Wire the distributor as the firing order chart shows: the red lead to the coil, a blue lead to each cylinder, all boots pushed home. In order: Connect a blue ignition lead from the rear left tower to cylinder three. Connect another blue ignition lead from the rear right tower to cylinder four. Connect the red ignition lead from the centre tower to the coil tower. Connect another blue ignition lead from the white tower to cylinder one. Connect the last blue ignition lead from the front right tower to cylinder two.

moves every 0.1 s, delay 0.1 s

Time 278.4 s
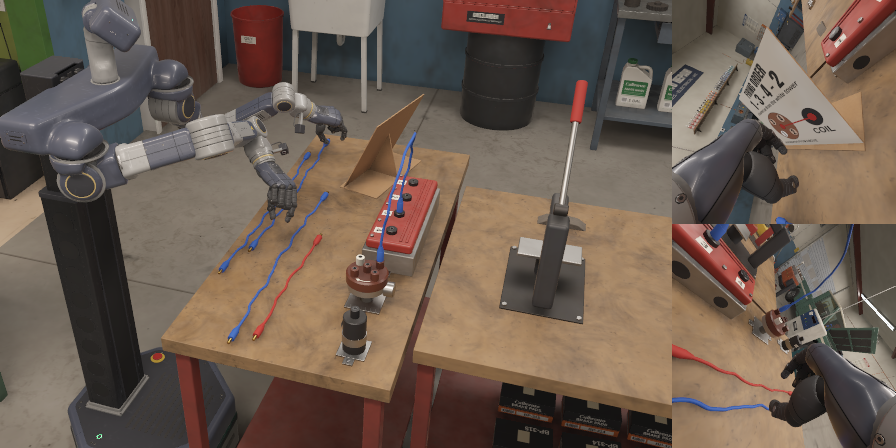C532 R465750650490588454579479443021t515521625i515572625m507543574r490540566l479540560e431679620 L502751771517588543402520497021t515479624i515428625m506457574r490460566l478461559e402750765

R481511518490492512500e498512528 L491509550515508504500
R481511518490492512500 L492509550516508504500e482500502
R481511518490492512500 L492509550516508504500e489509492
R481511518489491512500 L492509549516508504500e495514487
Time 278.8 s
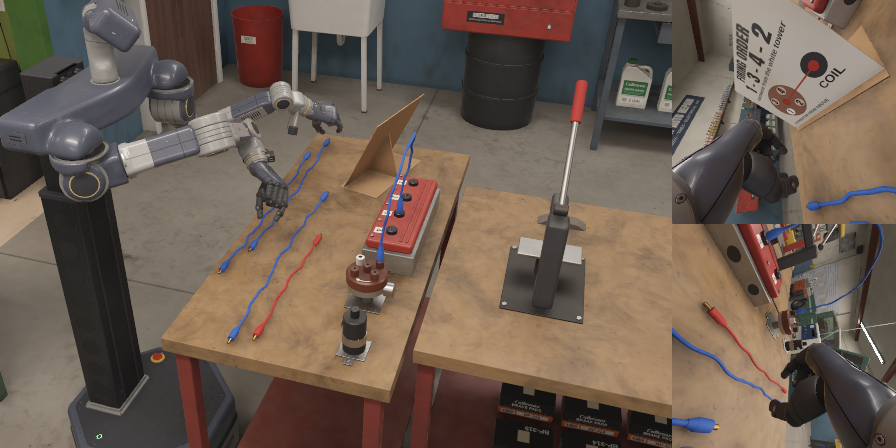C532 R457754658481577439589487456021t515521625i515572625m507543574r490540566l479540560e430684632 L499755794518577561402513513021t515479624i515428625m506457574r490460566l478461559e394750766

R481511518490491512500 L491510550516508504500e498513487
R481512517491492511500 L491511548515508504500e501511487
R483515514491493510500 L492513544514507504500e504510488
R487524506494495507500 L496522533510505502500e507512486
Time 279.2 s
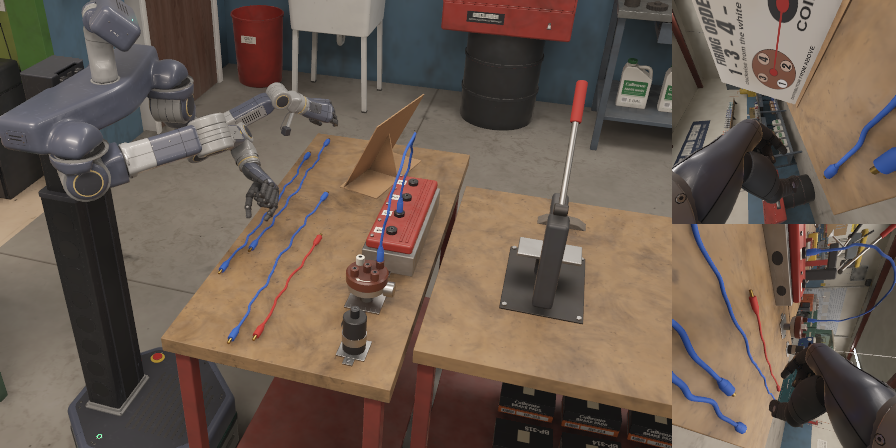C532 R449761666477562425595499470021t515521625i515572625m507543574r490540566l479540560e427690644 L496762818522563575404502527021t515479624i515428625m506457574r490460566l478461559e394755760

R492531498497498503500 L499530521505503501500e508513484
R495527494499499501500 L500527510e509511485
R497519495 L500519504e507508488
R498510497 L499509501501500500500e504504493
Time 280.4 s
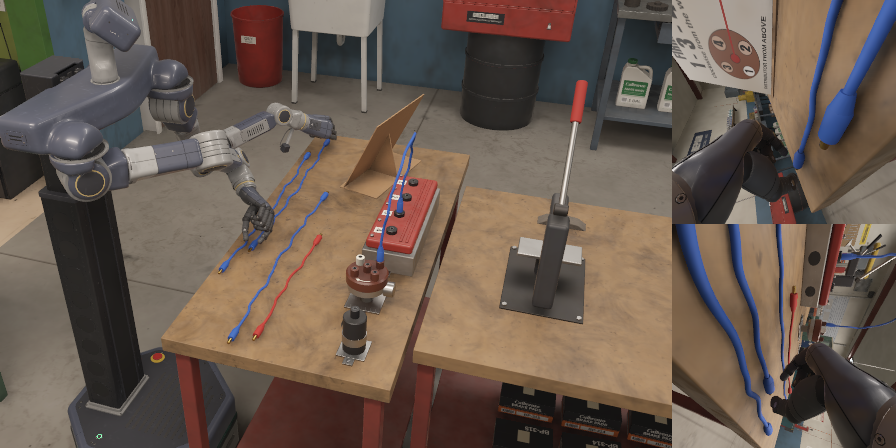C532 R447779664477560424596500471011t515528624i515566625m507543574r490540566l479540560e426703647 L497779823523560576404500529013t515473624i516433625m506457574r490459566l478461559e397762752

R498509500t500506499i500494499m500500499l500500499 L499508499t500499500i500501500m500499500r499500500l501500500
Rt501511497i501489497m500500497r500500497l500500497 L499504499t500496499i500504499m500500499r500500499l500500499
R499501499t500499500i500501500m499500501r500500501l500499500 Lt499505501i499495501m500500502r500500501l500500501
Rt499495501r500500501l500500501
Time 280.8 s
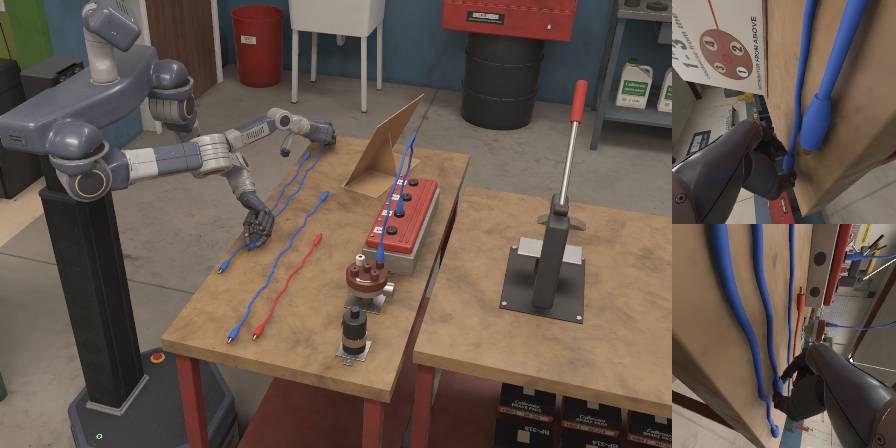C532 R447781664477560424596500471005t515532623i516561624m506543572r490540564l478539558e425705647 L497781823523560576404500529009t515470623i516436624m506457573r490460565l479461559e397762751

Rt499494501i499506501
Rt500497501i499503501l501500501
Rt500505500i500497500 Lt500496500i500504500
Ri500496500 Li500504500
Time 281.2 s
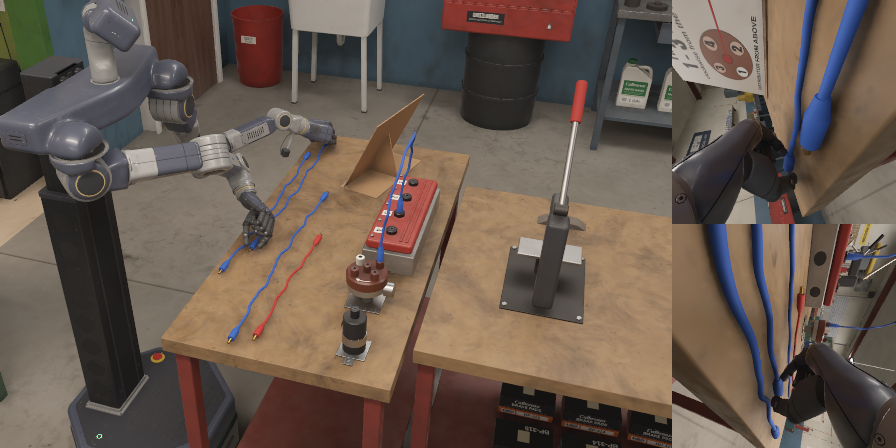C532 R447781664477560424596500471009t515530624i515565625m506543575r490540566l479539560e425705647 L497781823523560576404500529012t515472624i515434625m506457574r490460566l479461559e397762751

R499500500t500506500i500495500 L498500499i500504500
Rt500505500i500496500 Lt500497500i500504500
Rt500502500i500495500 L499499499i500504500
Rt501503499i501496499m500500499 Lt500497500i500504500
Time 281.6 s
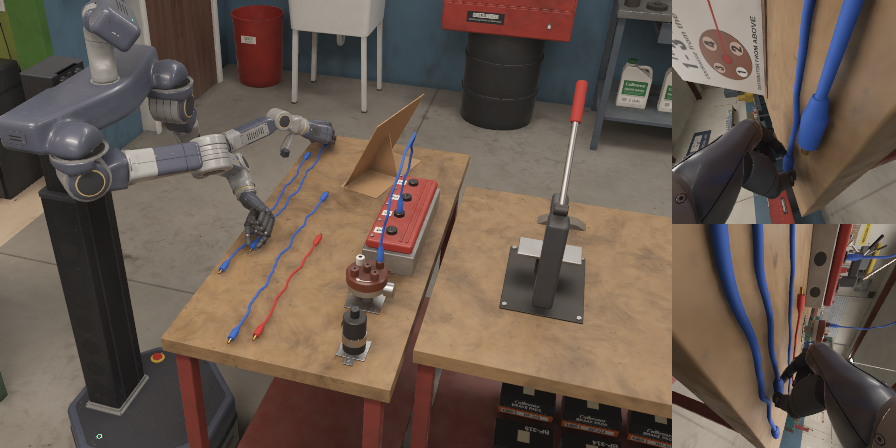C532 R447781664477560424596500471004t514533625i515562626m506543575r490540566l479539560e425705647 L497781822523560576404500529007t515469624i515438625m506457574r490460566l479461559e397762751

Rt502509497i502491497m500500497r500500498l500500498 Li500505500
Rt502515495i502486495r500500497l500500497 Li500503499
Rt502516495i502485495m500500497r500500497 Lt501492498i501508497m500500498r500500498l500500498
Rt502516495i502485495m500500497r500500497l501500497 Lt501486496i502513495m500500497r500500497
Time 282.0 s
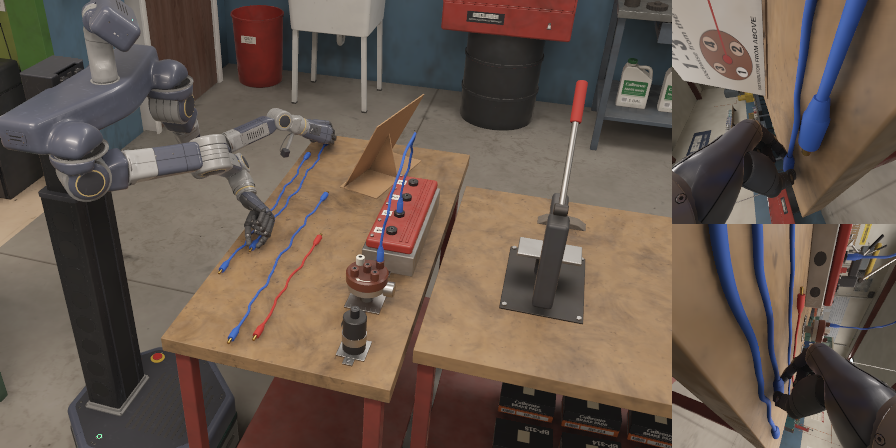C532 R447781664477560424596500471003t514534624i516560625m506544572r490540563l479539557e425705647 L497781822523560576404500529005t515469624i516441625m506457574r490460565l479461559e397762751

Rm500500497r500500497 Lt501485495i502513495m500500497r500500497l501500497
Rm500500497r500500497l501501498 Lt502485495i503514495m500500497r500500497
Rm500500497r500500497l500500498 Lm500500497r500500497l501499498
Lm500500497r500500497l500500498
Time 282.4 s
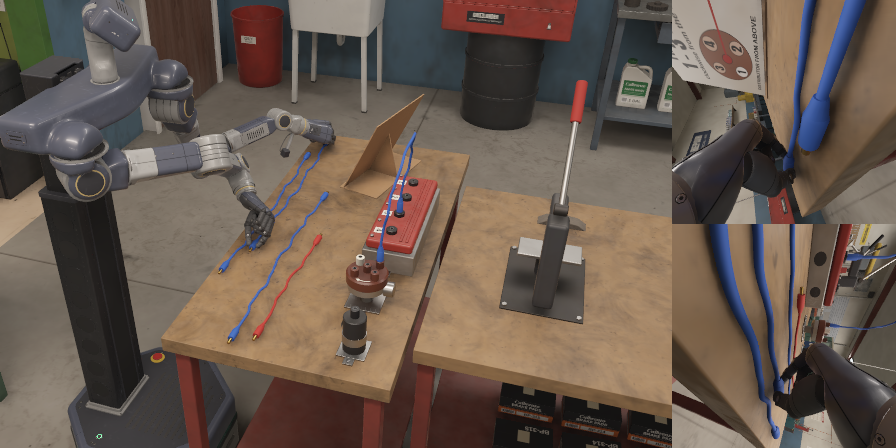C532 R447781664477560424596500471003t514535624i515560625m506544568r490540559l479539554e425705647 L497781823523560576404500529004t515467624i517441625m506456569r490460561l479460555e397762751

Rm500500497r500501497l500500498 Lm500500497r500500497l500500498
hold
R499497500m500500497l500501499 L499497499m500500497r500499497l500499498
R499494500 L498493498
R499488502m500501498r499501499l500501499e499490503 L498487497m500500497l500499498
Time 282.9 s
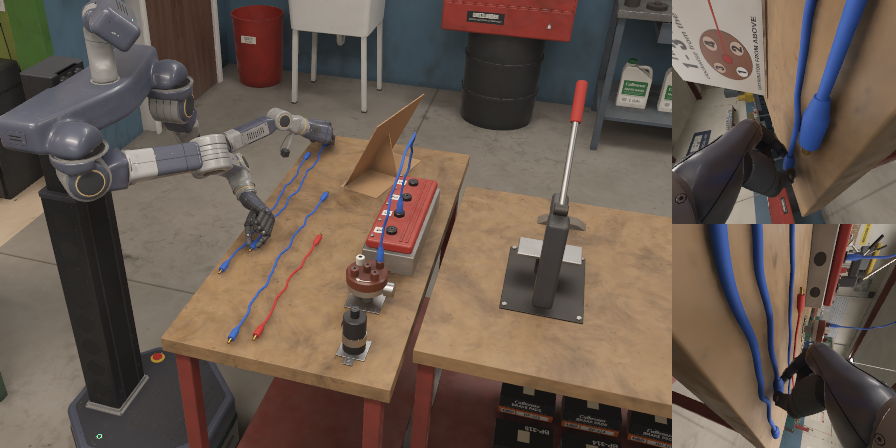C532 R447780664477560424596500471003t514535624i515560625m506544564r491541557l479540552e425704647 L497781822523560576404500529004t515467624i517441625m506456566r491459558l479460553e397762751

R500481504 L497481495m500499498r499499499
R500479504 L497479495
R500482503500501500500 L497481495
R500488502 L498487496t503486496m500499499r500498499l500499499
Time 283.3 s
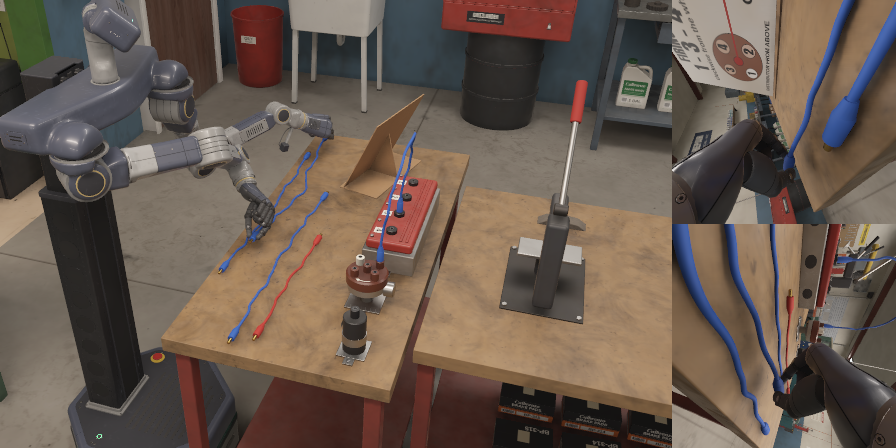C532 R448773666477560424596500471003t514535624i515560625m506545563r490542556l478541551e426699647 L496773821523560576404500529004t515467624i517441625m506455563r490459556l478459551e397762752

hold
hold
hold
hold
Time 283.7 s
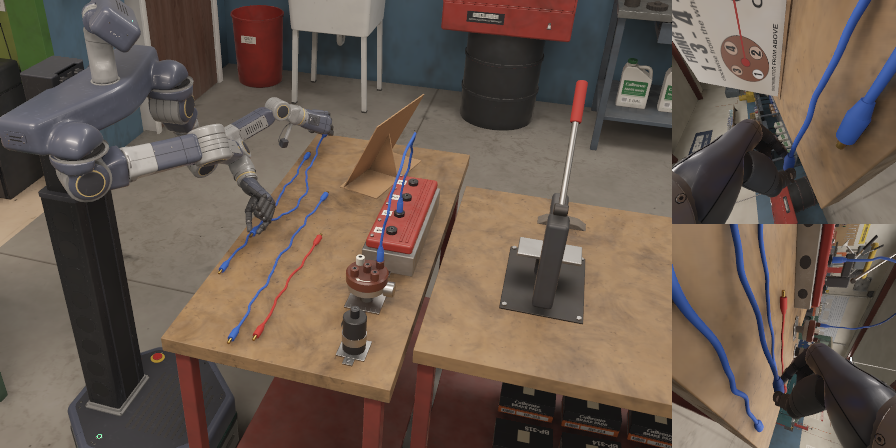C532 R448771667476560424596500470003t514535624i515560625m506545563r490542556l478541551e425698647 L496771820523560576404500529005t516467624i517441625m506454563r490457556l478458550e398762752

hold
R500504498
R502509497
R504515495
R506520495
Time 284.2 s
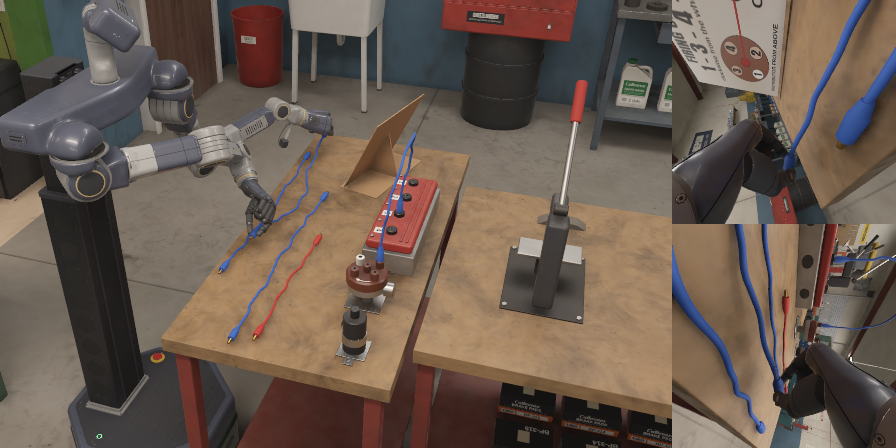C532 R449775666476560424595500470003t514535624i515560625m506545563r490542556l478541551e425701647 L496771820523560576404500529005t516467624i517441625m506454563r490457556l478458550e398762752

R505518495
R503511497
R501505498
hold
